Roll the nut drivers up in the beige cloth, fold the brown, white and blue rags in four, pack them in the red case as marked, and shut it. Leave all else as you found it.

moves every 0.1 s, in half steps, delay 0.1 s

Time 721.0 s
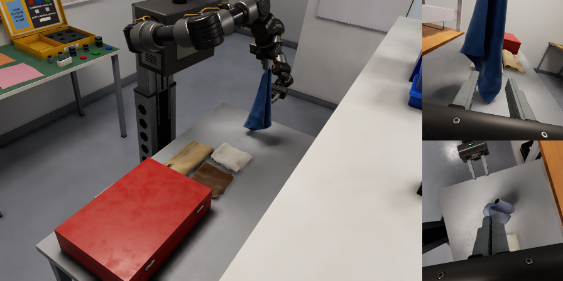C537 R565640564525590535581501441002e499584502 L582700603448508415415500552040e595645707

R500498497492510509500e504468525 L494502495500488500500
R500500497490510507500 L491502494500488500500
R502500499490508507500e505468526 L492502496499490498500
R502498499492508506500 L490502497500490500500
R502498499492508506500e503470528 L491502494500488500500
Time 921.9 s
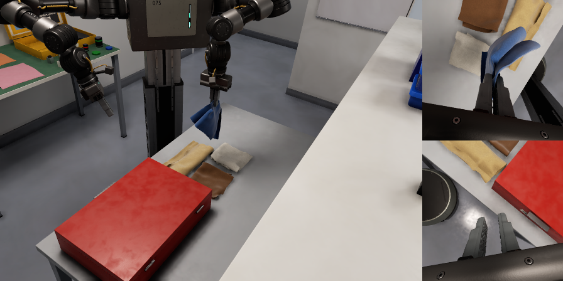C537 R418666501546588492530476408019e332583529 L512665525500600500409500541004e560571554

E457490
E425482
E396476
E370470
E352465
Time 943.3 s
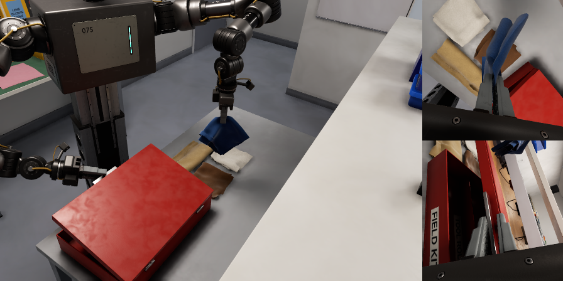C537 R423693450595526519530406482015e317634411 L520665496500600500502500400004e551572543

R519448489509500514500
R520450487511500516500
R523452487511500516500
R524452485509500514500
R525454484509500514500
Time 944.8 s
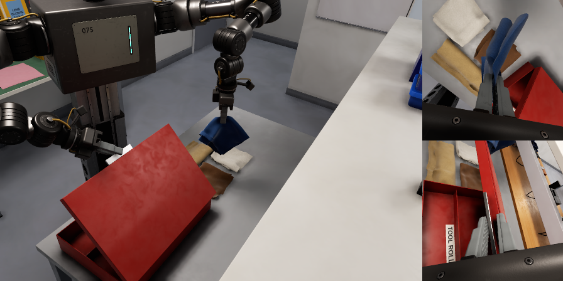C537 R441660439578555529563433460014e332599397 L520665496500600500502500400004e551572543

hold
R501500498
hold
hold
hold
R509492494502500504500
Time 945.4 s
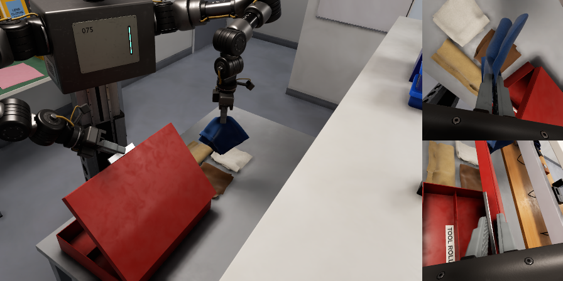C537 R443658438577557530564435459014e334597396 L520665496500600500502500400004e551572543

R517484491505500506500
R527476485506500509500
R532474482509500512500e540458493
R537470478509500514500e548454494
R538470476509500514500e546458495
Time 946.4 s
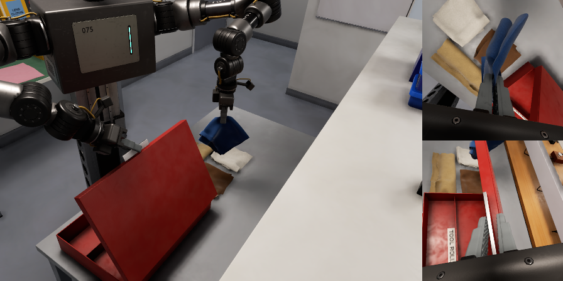C537 R457647429564566539575455452014e352582394 L520665496500600500502500400004e551572543

R543480473509500514500
R542484472507500513500
R543484473507500510500
R543486473506500509500
R543486473504500508500
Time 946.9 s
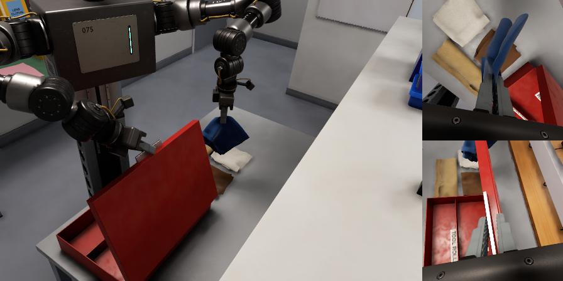C537 R467642422556570544580468450014e366577395 L520665496500600500502500400004e551572543

R545488471504502508500
R546490472506502509500e559486515
R546494472506500509500
R545496471504500508500
R543498473504500508500
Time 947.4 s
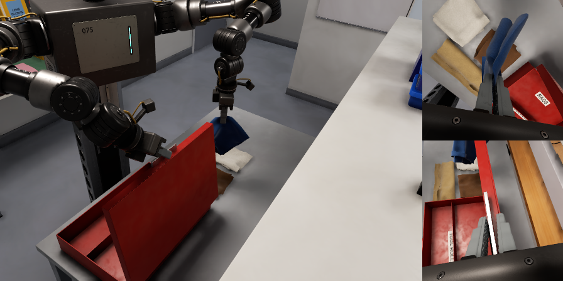C537 R479639415550572548582477448014e381574398 L520665496500600500502500400004e551572543

R539500475504500508500
R537500478505500506500
R534500478504502505500
R532500482504502505500
R529502482504500505500
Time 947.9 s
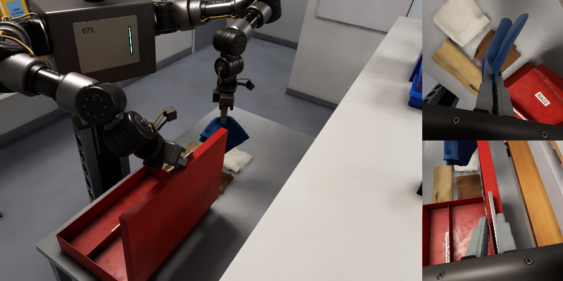C537 R489639408545573551584485447014e396575403 L520665496500600500502500400004e551572543

R525504484504500505500
R524504485502500504500
R520504487502500504500
R516502489502500504500
R513502493
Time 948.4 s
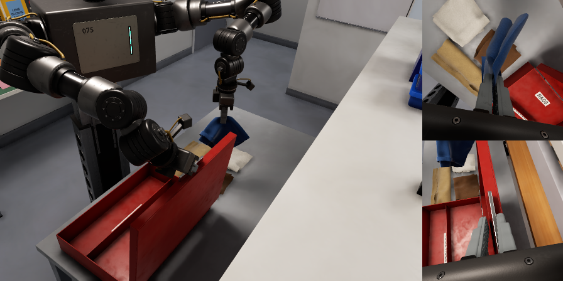C537 R495640405542574553584490447014e409578410 L520665496500600500502500400004e551572543

R512502494500500503500
R508502493
R505500496
hold
hold
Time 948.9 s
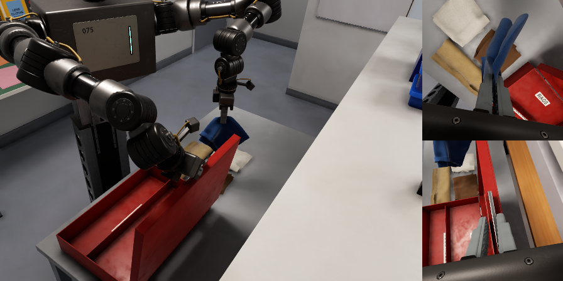C537 R498640402540574553584492447014e415581413 L520665496500600500502500400004e551572543

R500500500
hold
hold
R500498500502500501503
R500498500502500501506
hold
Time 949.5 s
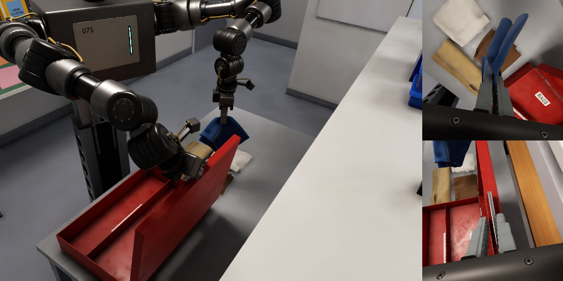C537 R499640402540574554584493447014e416581414 L520665496500600500502500400004e551572543

R500496500
R501488498
R503480500
R504472498
R504466498
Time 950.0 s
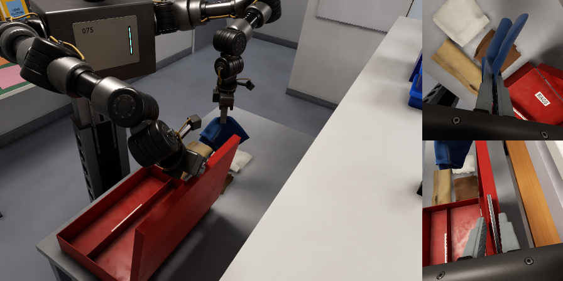C537 R499638402540574554584493447020e417580415 L520665496500600500502500400004e551572543

R504466498
R503472500
R501484498
hold
R500500500
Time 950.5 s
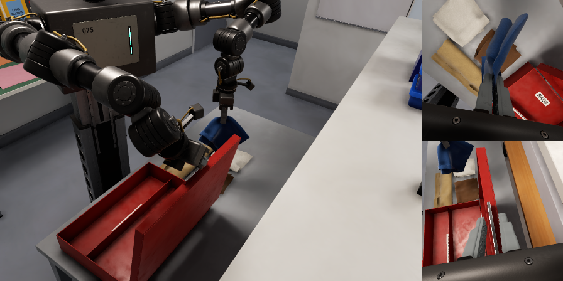C537 R500631402540574554584493447020e418577417 L520665496500600500502500400004e551572543

R500500500
hold
R491500498500502500500 L498500499500494497500
R477500497497504500500 L495500494500482497500
R461498495496504499503 L491498488499474494500
R446498494494504501500 L487498485499472494500
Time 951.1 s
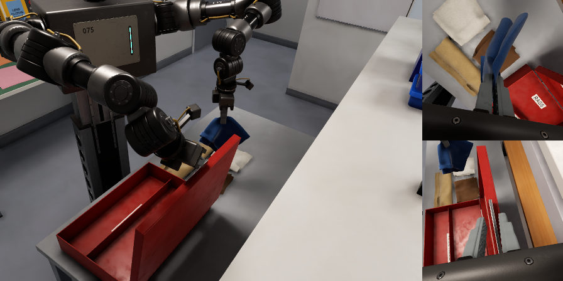C537 R497631402541575552583493445020e415576415 L520665495501600500510500400004e550572542

R439496494494504501505 L483498482499472494500
R434496494494502501500 L485500481499472494500
R434498495494502501500 L486500479499472494500
R431500495494504501500 L484500478499470494500e477486455
R429498494494504501503 L484500475500470493500e475478453
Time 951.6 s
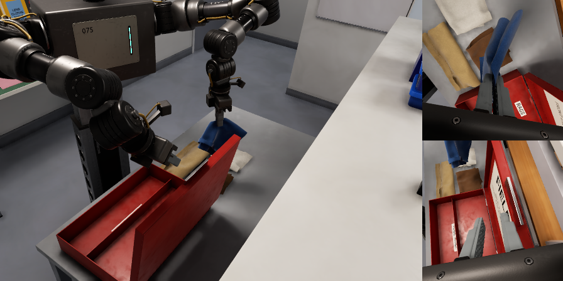C537 R482631400542577547582490443025e396569405 L516665491506600500534498406004e547572534

R426498494494504501500 L484500475500472493500e476480456
R431500495494504501500 L481498475499472494500
R440500497496502499500 L483498477499472494500
R446500499496502499503 L484500475498472493500e475486461
R450502497494502501500e445488496 L485502473496472492500e472484458
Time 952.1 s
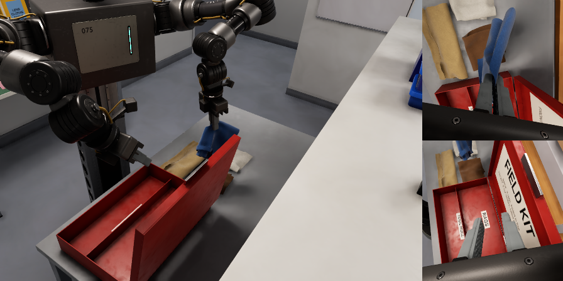C537 R466631399544579542580487441028e376566400 L512664485511599502554496416004e541568523

R451506498e450490497 L485500471493470492500
R452510496497502500500 L483500469493470492500
R455514496496502499503 L483500467496470492500
R457518497496500499500 L481502465496472492500e458486453
R457522497496500499500 L481502463494472491500e452478453
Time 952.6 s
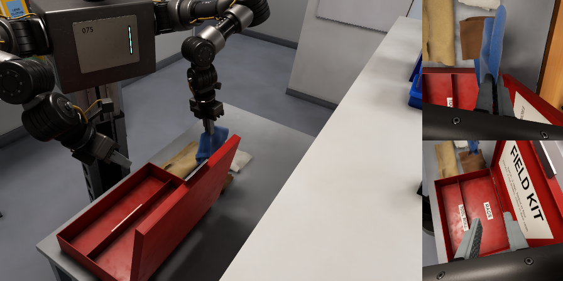C537 R453633398545581538579484440034e362565398 L508665476518598502575488435004e534566512

R457524497494500501500 L484500462493472492500
R457526497494502501500 L482502464493472492500
R458528498496502499500 L484502465493470492500
R463530499496502499504 L484504465494470491500
R461532498496500499500 L486504466496472492500e459504461
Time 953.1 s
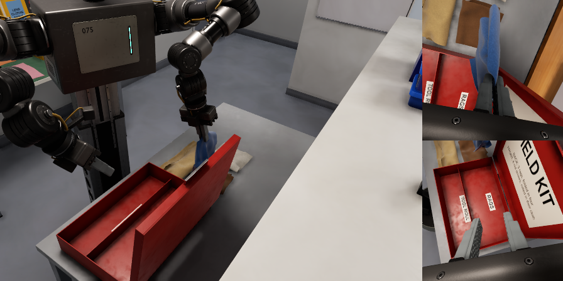C537 R442640397546582534578481440034e352568397 L503665467524597502588479457004e524565502

R460532500496500499505 L487504467496472492500e457496464
R459534501496502499500 L490504470493472492500e460500470
R460532502493502500500 L491504476493472492500e463504472
R462532504 L493504480493472492500e459496474
R464532505496502499503 L497508480494474491500e459496474
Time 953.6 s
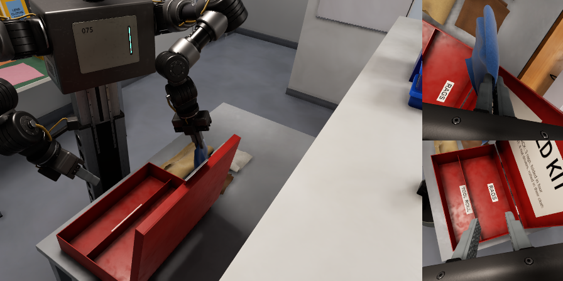C537 R432648397547583529577478440039e342572397 L500667459530595505594471481004e514566493

R461538505496502499500 L501514483494478491500e465506476
R456544504495502496500 L501524486494482491500e475524476
R454548508495502496500e448544505 L502534484494486491500e478534476
R454552510495502496504 L505542484496486489500
R456554509495500496500 L505548484496484489500
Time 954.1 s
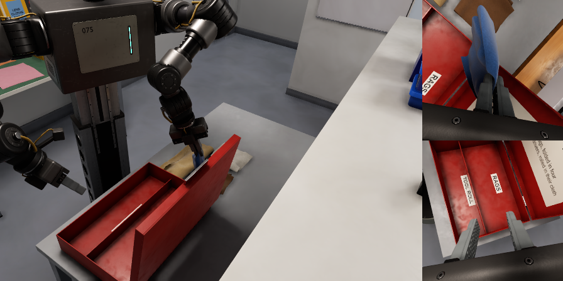C537 R421659399549583525575474440046e331579398 L501673455537593507593463498004e506569487

R458552508495500496500 L504548485494484491500
R463548509495502496500 L507546488493486490500
R468542508495502496504 L506540492493486490500
R477532507495502496500 L505532494494486491500
R485520503497502498500 L502518497496488492500
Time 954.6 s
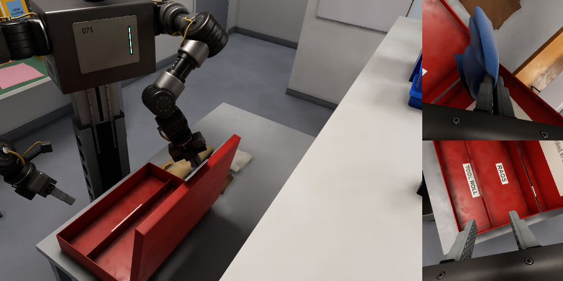C537 R412671401552583522574469440050e320588401 L502683452543590508589456511004e500581481

L501508498
hold
L502500501
hold
hold
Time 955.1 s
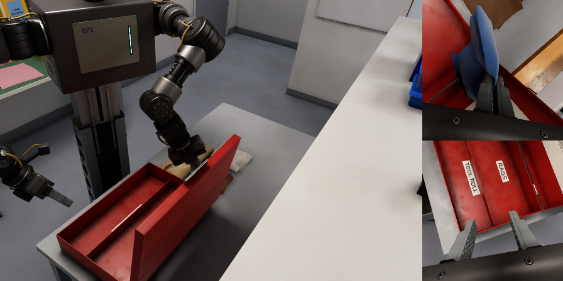C537 R410673401553582520573467440050e318590402 L502686451546588509587453517004e498584480

hold
hold
hold
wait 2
L498500496500510500500
L493500492500520500500
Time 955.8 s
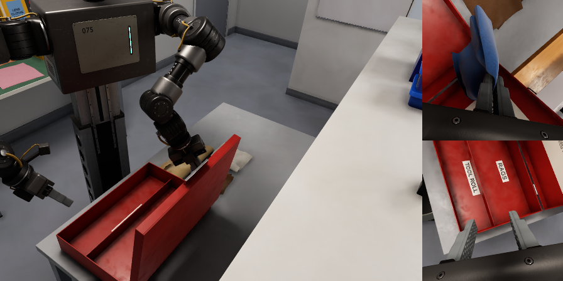C537 R410673401553582520573467440050e318590402 L502686451546588508587453516004e498584480

L491500488501526498500
L488500486501526498500
L488498483498526499500
L486498482498526499500e504506501
L485500481500526500500e504506501
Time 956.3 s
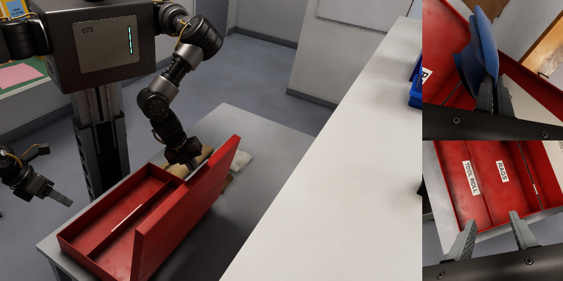C537 R410673401553582520573467440050e318590402 L500686448548588498588452496004e497582479

L485502481500524500500
L484500478498526499500
L483500477498526499500
L483498477501526498500e498504499
L485500476501528498500e509514502
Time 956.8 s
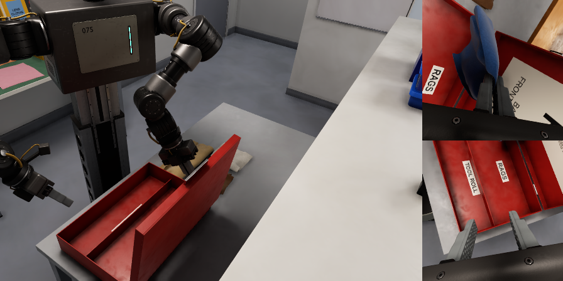C537 R410673401553582520573467440050e318590402 L496686442547588487584452477004e496583479

L487502475500528500500
L490504470498530499500
L491504463498530499500e508506503
L492506461498530499500e515520504
L494508458498530499500e524526508
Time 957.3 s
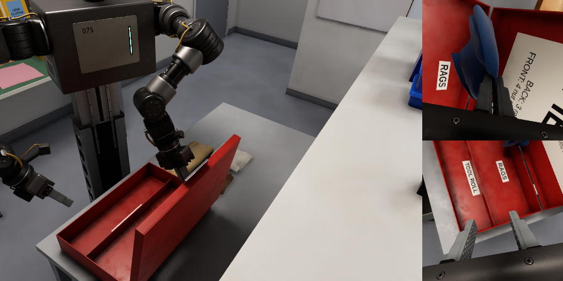C537 R410673401553582520573467440050e318590402 L492687434543587476575451456004e497585479

L496510456498532499500e522528507
L499510459498530499500e521524509
L499508462498530499500e515512507
L498506470499530502500e514498505
L498504476498530499500e515498507
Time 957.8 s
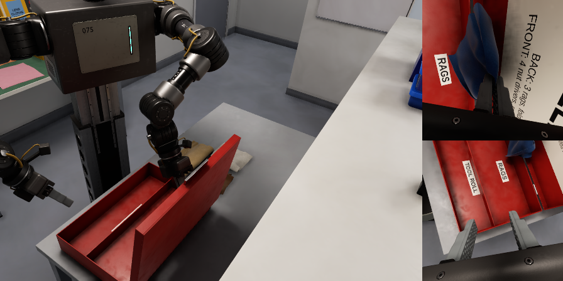C537 R411673401553582520573468440050e318590402 L492689424535587465561450438004e502591481

L500502487498520499500e514502505
Le504500501
hold
hold
L497500500
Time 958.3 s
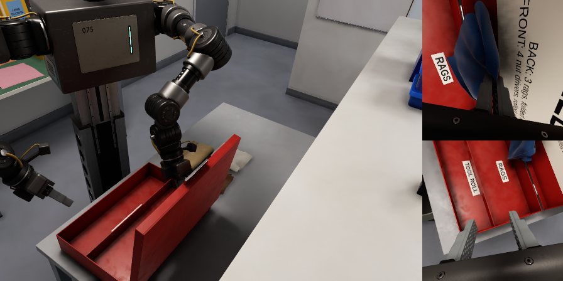C537 R411673401553582520573467440050e318589402 L492690421532586460553449432004e504591482

hold
hold
L500500500502500501500
hold
hold
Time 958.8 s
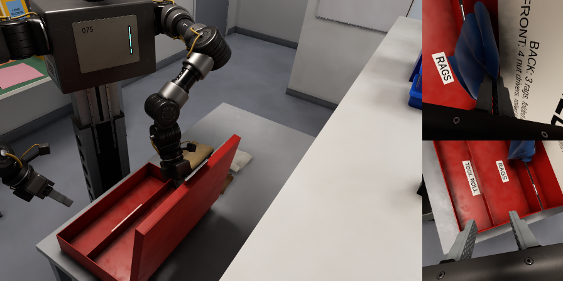C537 R410673401553582520573467440050e318589402 L491690421531587461554450432004e504591482

hold
L491498508508512499500
L483496515516522499500
L477494520520528500500
L475492523520528500500
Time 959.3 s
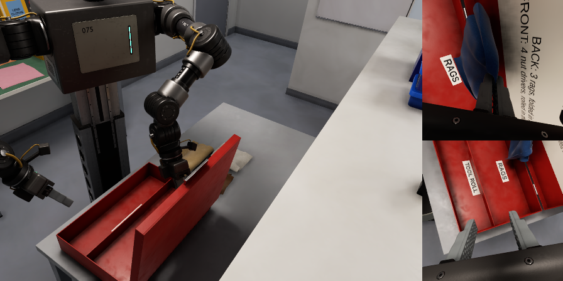C537 R410673401553582520573467440050e318589402 L489689423528589464546455424004e504589482

L471492528521528499500
L468492528521530499500
L469490527521528499500e497494500
L472490527521528499500e500502500
L475494526521528499500e492496497
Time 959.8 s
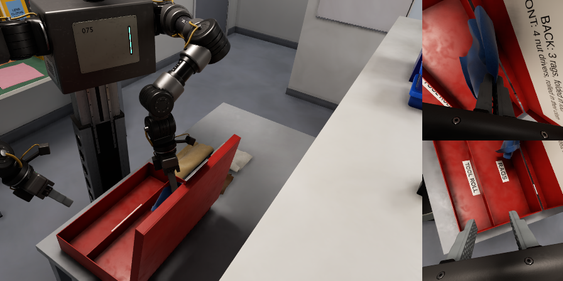C537 R410673401553582520573467440050e318590402 L481687430521595475525470408004e503585481

L477494523521528499500e486488495
L483496519520528500500e480486493
L487496513520528500500e482488494
L493498510516532499500
L498498506510534497500
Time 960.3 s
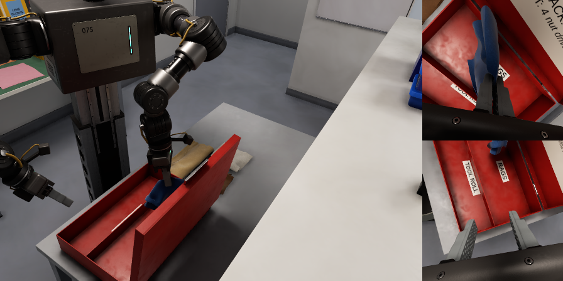C537 R410673401553582520573467440050e318590402 L477686435517598487500487401004e499583480

L500500503507536498500
L500500503507538498500
L499500502507538498500
L498500503505538496500e500498500
L499498502505538496500e506504502
